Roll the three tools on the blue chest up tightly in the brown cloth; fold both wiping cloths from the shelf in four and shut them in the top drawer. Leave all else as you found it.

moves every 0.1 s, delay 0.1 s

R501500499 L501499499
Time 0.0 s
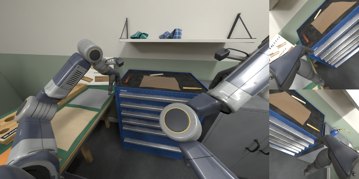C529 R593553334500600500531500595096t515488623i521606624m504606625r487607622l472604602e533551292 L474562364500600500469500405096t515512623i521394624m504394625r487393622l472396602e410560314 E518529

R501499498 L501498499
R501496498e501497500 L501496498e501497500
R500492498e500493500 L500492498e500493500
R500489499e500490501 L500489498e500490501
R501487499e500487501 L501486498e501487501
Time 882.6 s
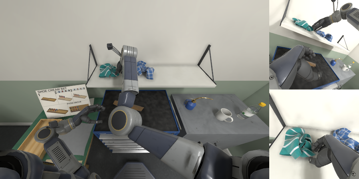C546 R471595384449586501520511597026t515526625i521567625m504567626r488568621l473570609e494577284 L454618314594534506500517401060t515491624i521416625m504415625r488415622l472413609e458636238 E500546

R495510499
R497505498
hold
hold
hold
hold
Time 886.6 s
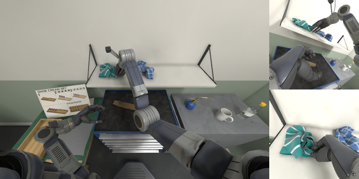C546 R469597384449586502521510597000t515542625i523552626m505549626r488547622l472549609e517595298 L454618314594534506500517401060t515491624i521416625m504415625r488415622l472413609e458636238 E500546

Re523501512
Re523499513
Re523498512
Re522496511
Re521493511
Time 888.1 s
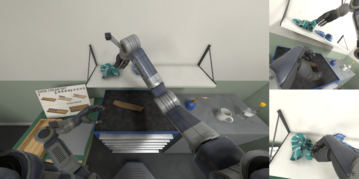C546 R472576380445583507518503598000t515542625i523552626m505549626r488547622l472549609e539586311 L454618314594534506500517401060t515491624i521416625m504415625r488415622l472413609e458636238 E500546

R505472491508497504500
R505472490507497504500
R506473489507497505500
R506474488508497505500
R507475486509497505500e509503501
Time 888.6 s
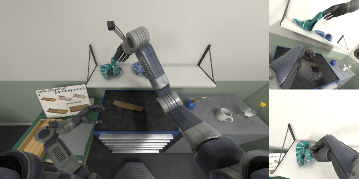C546 R474561375438577516512490599000t515542625i523552626m505549626r488547622l472549609e542587311 L454618314594534506500517401060t515491624i521416625m504415625r488415622l472413609e458636238 E500546

R508476485509497505500
R510479483507495505500
R512481480506494505500
R513483479505494504500
R513485478504494504500
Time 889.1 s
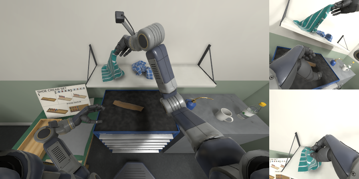C546 R479549366430568520505477597000t515542625i523551626m505549626r488547622l472549609e547590311 L454618314594534506500517401060t515491624i521416625m504415625r488415622l472413609e458636238 E500546

R514488477504495504500
R514489476504495504500
R516492476504494504500
R518495476504494504500
R519498477504494504500
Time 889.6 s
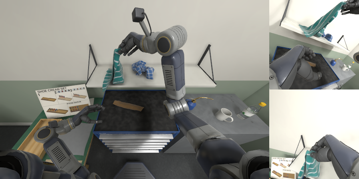C546 R487544353423561518497469595000t515542625i523551626m505549626r488547622l472549609e552595309 L454618314594534506500517401060t515491624i521416625m504415625r488415622l472413609e458636238 E500546

R519501478504495503500e516514492
R521503479503495502500e521513492
R521504480503495502500e519514491
R522506481503495503500
R522507481503495502500
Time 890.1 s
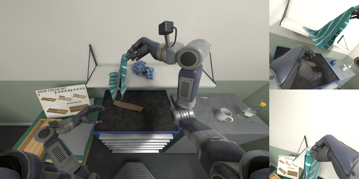C546 R498546342418556514490462592000t515542625i523551626m505549626r488547622l472549609e561604303 L454618314594534506500517401060t515491624i521416625m504415625r488415622l472413609e458636238 E500546

R522508483502495502500
R521510484502496502500
R521513484502496502500
R520513486502496502500
R512508492
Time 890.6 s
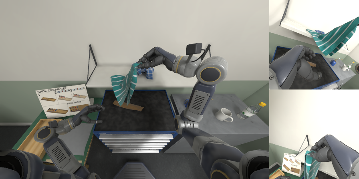C546 R510552334415552510485458590000t515542625i523551626m505549626r488547622l472549609e566614294 L454618314594534506500517401060t515491624i521416625m504415625r488415622l472413609e458636238 E500546

R503502497501499500500
hold
hold
hold
hold
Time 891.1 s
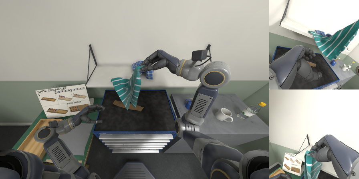C546 R511553333415552510484457589000t515542625i523551626m505549626r488547622l472549609e566615293 L454618314594534506500517401060t515491624i521416625m504415625r488415622l472413609e458636238 E500546

hold
R500500497
hold
hold
hold
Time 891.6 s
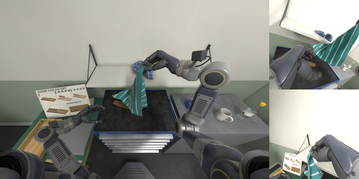C546 R511553333415552510484457589000t515542625i523551626m505549626r488547622l472549609e566615293 L454618314594534506500517401060t515491624i521416625m504415625r488415622l472413609e458636238 E500546

R500499499
hold
hold
hold
hold
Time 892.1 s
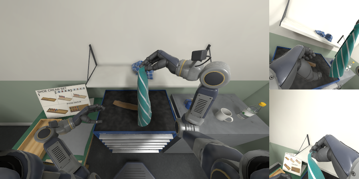C546 R511553333415552510484457589000t515542625i523551626m505549626r488547622l472549609e566615293 L454618314594534506500517401060t515491624i521416625m504415625r488415622l472413609e458636238 E500546

hold
hold
hold
hold
hold
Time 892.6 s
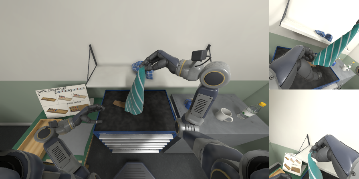C546 R511553333415552510484457589000t515542625i523551626m505549626r488547622l472549609e566615293 L454618314594534506500517401060t515491624i521416625m504415625r488415622l472413609e458636238 E500546

hold
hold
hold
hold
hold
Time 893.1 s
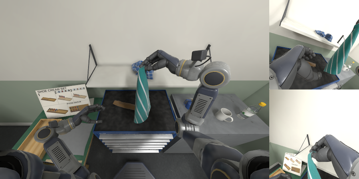C546 R511553333415552510484457589000t515542625i523551626m505549626r488547622l472549609e566615293 L454618314594534506500517401060t515491624i521416625m504415625r488415622l472413609e458636238 E500546

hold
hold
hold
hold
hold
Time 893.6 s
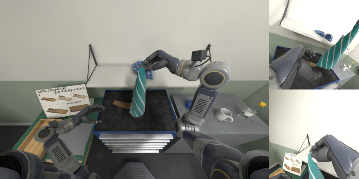C546 R511553333415552510484457589000t515542625i523551626m505549626r488547622l472549609e566615293 L454618314594534506500517401060t515491624i521416625m504415625r488415622l472413609e458636238 E500546

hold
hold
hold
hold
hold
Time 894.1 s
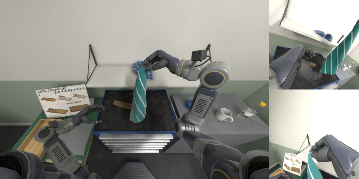C546 R511553333415552510484457589000t515542625i523551626m505549626r488547622l472549609e566615293 L454618314594534506500517401060t515491624i521416625m504415625r488415622l472413609e458636238 E500546

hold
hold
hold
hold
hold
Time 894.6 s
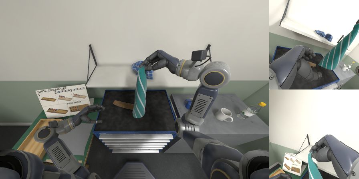C546 R511553333415552510484457589000t515542625i523551626m505549626r488547622l472549609e566615293 L454618314594534506500517401060t515491624i521416625m504415625r488415622l472413609e458636238 E500546

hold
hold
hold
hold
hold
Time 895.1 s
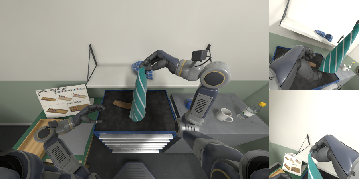C546 R511553333415552510484457589000t515542625i523551626m505549626r488547622l472549609e566615293 L454618314594534506500517401060t515491624i521416625m504415625r488415622l472413609e458636238 E500546

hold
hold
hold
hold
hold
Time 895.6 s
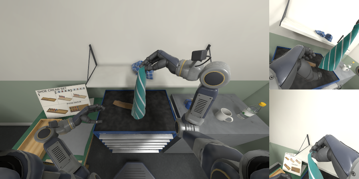C546 R511553333415552510484457589000t515542625i523551626m505549626r488547622l472549609e566615293 L454618314594534506500517401060t515491624i521416625m504415625r488415622l472413609e458636238 E500546

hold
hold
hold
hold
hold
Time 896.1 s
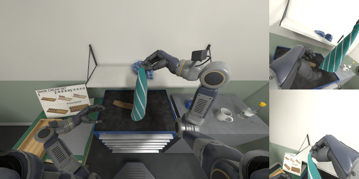C546 R511553333415552510484457589000t515542625i523551626m505549626r488547622l472549609e566615293 L454618314594534506500517401060t515491624i521416625m504415625r488415622l472413609e458636238 E500546

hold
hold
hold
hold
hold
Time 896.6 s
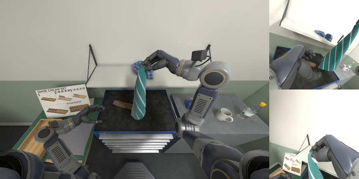C546 R511553333415552510484457589000t515542625i523551626m505549626r488547622l472549609e566615293 L454618314594534506500517401060t515491624i521416625m504415625r488415622l472413609e458636238 E500546

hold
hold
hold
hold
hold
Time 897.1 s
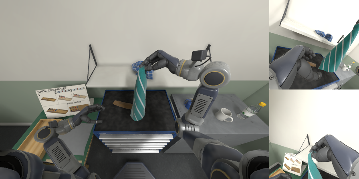C546 R511553333415552510484457589000t515542625i523551626m505549626r488547622l472549609e566615293 L454618314594534506500517401060t515491624i521416625m504415625r488415622l472413609e458636238 E500546

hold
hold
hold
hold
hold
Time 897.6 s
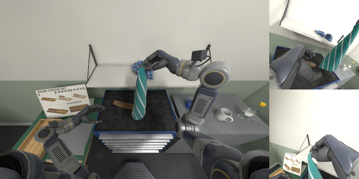C546 R511553333415552510484457589000t515542625i523551626m505549626r488547622l472549609e566615293 L454618314594534506500517401060t515491624i521416625m504415625r488415622l472413609e458636238 E500546

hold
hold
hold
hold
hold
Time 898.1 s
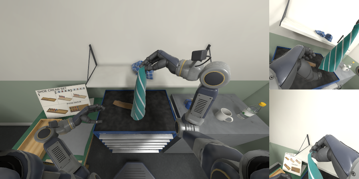C546 R511553333415552510484457589000t515542625i523551626m505549626r488547622l472549609e566615293 L454618314594534506500517401060t515491624i521416625m504415625r488415622l472413609e458636238 E500546

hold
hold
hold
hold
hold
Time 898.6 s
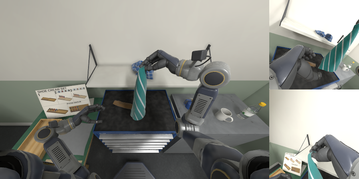C546 R511553333415552510484457589000t515542625i523551626m505549626r488547622l472549609e566615293 L454618314594534506500517401060t515491624i521416625m504415625r488415622l472413609e458636238 E500546

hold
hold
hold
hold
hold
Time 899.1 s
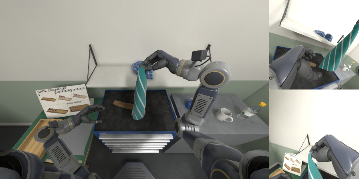C546 R511553333415552510484457589000t515542625i523551626m505549626r488547622l472549609e566615293 L454618314594534506500517401060t515491624i521416625m504415625r488415622l472413609e458636238 E500546

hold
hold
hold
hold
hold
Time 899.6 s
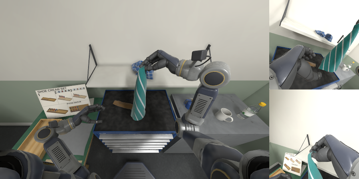C546 R511553333415552510484457589000t515542625i523551626m505549626r488547622l472549609e566615293 L454618314594534506500517401060t515491624i521416625m504415625r488415622l472413609e458636238 E500546

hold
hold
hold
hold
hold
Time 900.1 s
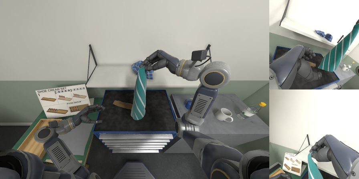C546 R511553333415552510484457589000t515542625i523551626m505549626r488547622l472549609e566615293 L454618314594534506500517401060t515491624i521416625m504415625r488415622l472413609e458636238 E500546

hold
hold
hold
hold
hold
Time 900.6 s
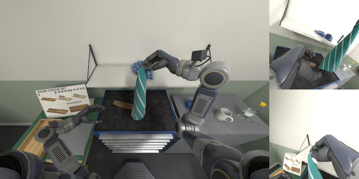C546 R511553333415552510484457589000t515542625i523551626m505549626r488547622l472549609e566615293 L454618314594534506500517401060t515491624i521416625m504415625r488415622l472413609e458636238 E500546

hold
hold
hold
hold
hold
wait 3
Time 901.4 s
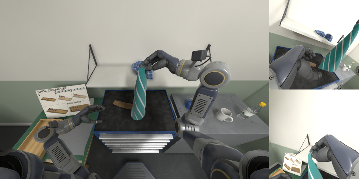C546 R511553333415552510484457589000t515542625i523551626m505549626r488547622l472549609e566615293 L454618314594534506500517401060t515491624i521416625m504415625r488415622l472413609e458636238 E500546

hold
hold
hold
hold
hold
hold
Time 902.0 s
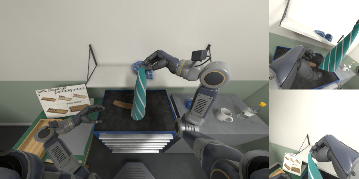C546 R511553333415552510484457589000t515542625i523551626m505549626r488547622l472549609e566615293 L454618314594534506500517401060t515491624i521416625m504415625r488415622l472413609e458636238 E500546

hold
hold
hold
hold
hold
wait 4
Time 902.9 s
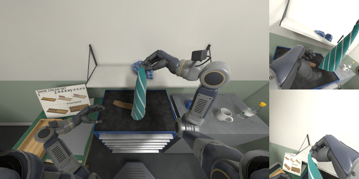C546 R511553333415552510484457589000t515542625i523551626m505549626r488547622l472549609e566615293 L454618314594534506500517401060t515491624i521416625m504415625r488415622l472413609e458636238 E500546

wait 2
R500500498
R500501498499501499500
R499502499499502497500
R499503499499503496500
R499504498498503495500
R499504498498504495500
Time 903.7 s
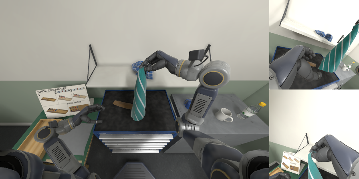C546 R510555333418556512486460590000t515542625i523551626m505549626r488547622l472549609e566614294 L454618314594534506500517401060t515491624i521416625m504415625r488415622l472413609e458636238 E500546

R499505499498505494500
R498507499497505492500
R498507498497505492500
R498508498497506491500
R498508499497507491500
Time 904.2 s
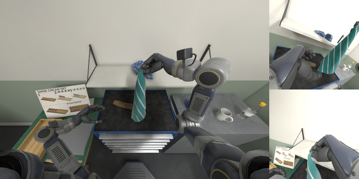C546 R510559334428567516489466594000t515542625i523551626m505549626r488547622l472549609e567609298 L454618314594534506500517401060t515491624i521416625m504415625r488415622l472413609e458636238 E500546

R498509499497507491500
R498509499497506490500
R497509499496506490500e506484510
R497509499496507490500e512480510
R498509499496507490500e513479510
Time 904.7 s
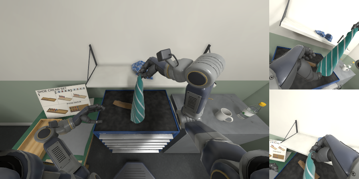C546 R509565334444580519496474597000t515542625i523552626m505549626r488547622l472549609e570601303 L454618314594534506500517401060t515491624i521416625m504415625r488415622l472413609e458636238 E500546

R498509499496507490500e511478510
R498510499497507490500e510478509
R498509499497506490500e509477509
R498508499497506491500e507477508
R497508499497506492500e506477507
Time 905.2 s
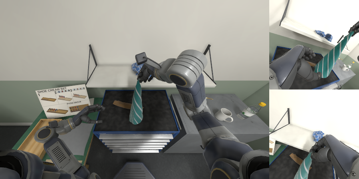C546 R508571334463591520505481598000t515543625i523552626m505549626r488547622l472549609e575589308 L454618314594534506500517401060t515491624i521416625m504415625r488415622l472413609e458636238 E500546

R497507499497505493500e505477506
R498506499497504493500e506477506
R499506499497504494500e506478505
R499505499498504495500e505481504
R499503499499503496500e503483502
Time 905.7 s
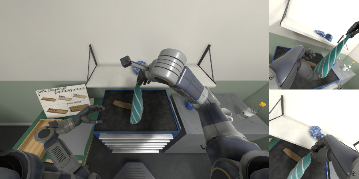C546 R508575335477596517512485598000t515543625i523552626m505549626r488547622l472549609e577576311 L454618314594534506500517401060t515491624i521416625m504415625r488415622l472413609e458636238 E500546

R500502498499502497500
R500501498e502495501
hold
hold
hold
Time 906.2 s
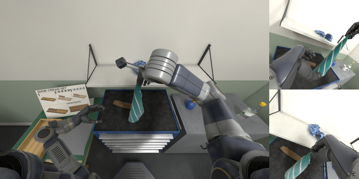C546 R507576334481597517514486598000t515543625i523552626m505549626r488547622l472549609e578573312 L454617314594534506500517401060t515491624i521416625m504415625r488415622l472413609e457636238 E500546

hold
hold
hold
hold
hold
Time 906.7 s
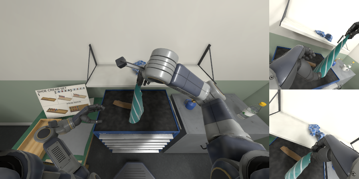C546 R507576334481597517514486598000t515543625i523552626m505549626r488547622l472549609e578573312 L454617314594534506500517401060t515491624i521416625m504415625r488415622l472413609e457636238 E500546

hold
hold
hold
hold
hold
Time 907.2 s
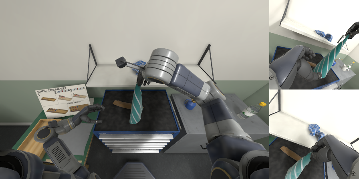C546 R507576334481597517514486598000t515543625i523552626m505549626r488547622l472549609e578573312 L454617314594534506500517401060t515491624i521416625m504415625r488415622l472413609e457636238 E500546

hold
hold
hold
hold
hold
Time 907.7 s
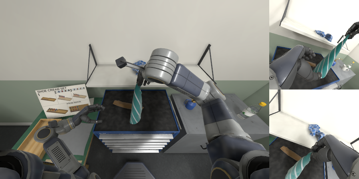C546 R507576334481597517514486598000t515543625i523552626m505549626r488547622l472549609e578573312 L454617314594534506500517401060t515491624i521416625m504415625r488415622l472413609e457636238 E500546

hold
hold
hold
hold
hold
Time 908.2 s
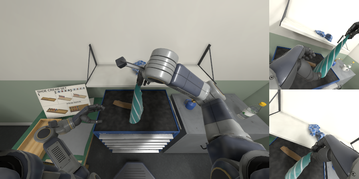C546 R507576334481597517514486598000t515543625i523552626m505549626r488547622l472549609e578573312 L454617314594534506500517401060t515491624i521416625m504415625r488415622l472413609e457636238 E500546

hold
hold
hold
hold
Re504496499
R500499499500498500500
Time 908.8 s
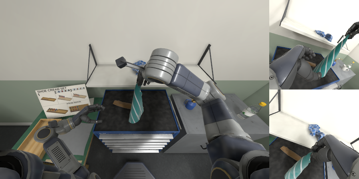C546 R507576334481597517514486598000t515543625i523552626m505549626r488547622l472549609e578572312 L454617314594534506500517401060t515491624i521416625m504415625r488415622l472413609e458636238 E500546

R500499499500496500500e509494497
R500500498501494500500e513494496
R500499498501492500500e515494495
R499499498501490500500e518493493
R499498499501488500500
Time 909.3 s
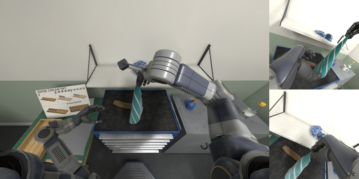C546 R507576334479597515503485599000t515543625i523552626m505549626r488547622l472549609e585568309 L454618314594534506500517401060t515491624i521416625m504415625r488415622l472413609e458636238 E500546

R499499498501486500500
R498499498501485501500
R498499498502484501500
R498499499502484500500
R498498499502484500500e511509492
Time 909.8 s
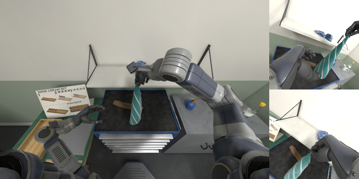C546 R506577334475596512475482595000t515543625i523552626m505549626r488547622l472549609e591575305 L454618314594534506500517401060t515491624i521416625m504415625r488415622l472413609e458636238 E500546

R498499498501484500500
R498499498501484500500
R497499499501483501500
R497499499502483501500
R498499499502484500500
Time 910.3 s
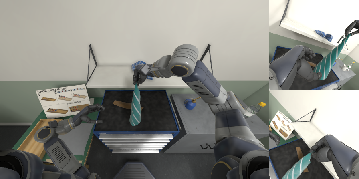C546 R504576334472596505446480582000t515543624i523552626m505549626r488547622l472549609e594581302 L454618314594534506500517401060t515491624i521416625m504415625r488415622l472413609e458636238 E500546

R498498498501484500500
R497499498501484500500
R497499498502483501500
R497499498502483501500
R497499499501484500500
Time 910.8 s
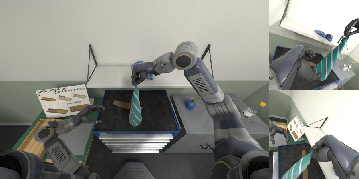C546 R503575333471596499423477560000t514543624i523552626m505549626r488547622l472549609e593585301 L454618314594534506500517401060t515491624i521416625m504415625r488415622l472413609e458636238 E500546

R497499499501484500500e494498504
R497499498501484500500
R497499498501484500500
R497499499501484500500
R497499499501483499500
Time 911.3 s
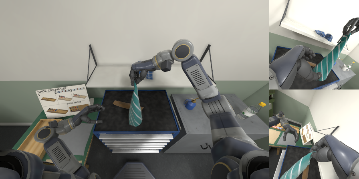C546 R501575333473596492409476533000t514544624i523552626m505549626r488547622l472549609e589585304 L454618314594534506500517401060t515491624i521416625m504415625r488415622l472413609e458636238 E500546

R497498498501483499500
R497498498500484500500
R497499498500484500500
R497499498501484499500
R497499498501484499500
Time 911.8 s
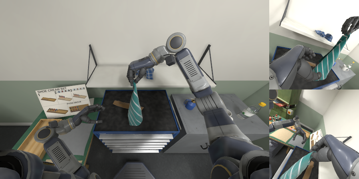C546 R499575333477596485403477502000t514544624i523551626m505550626r488547622l472549609e581582308 L454618314594534506500517401060t515491624i521416625m504415625r488415622l472413609e458636238 E500546

R497499498500483500500e487489508
R497499499500483500500m500492496
R497499499501484499500
R496499498501484499500
R497498498501485500500
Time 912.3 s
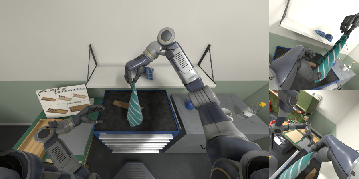C546 R498575333484597480407478471000t514544624i523551626m504550626r488547622l472549609e573577313 L454618314594534506500517401060t515491624i521416625m504415625r488415622l472413609e458636238 E500546

R497499498501486500500e488485506
R497499498501487499500e492483504
R499499498500489499500
R499499498500492500500e492490503
R499499498500494500500
